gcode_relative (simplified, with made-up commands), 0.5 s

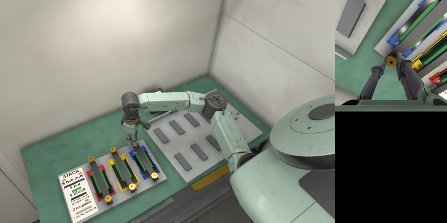R 716 210 69, 0 0 -100, -65 76 0, 26. Base. Camera 62 479 1021, 56 -39 -73, -53 -84 4

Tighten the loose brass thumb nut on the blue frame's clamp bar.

G91 G1 X-0.2 Y-0.5 Z0.1 A0.1 B0.0 C-23.4 S23.8
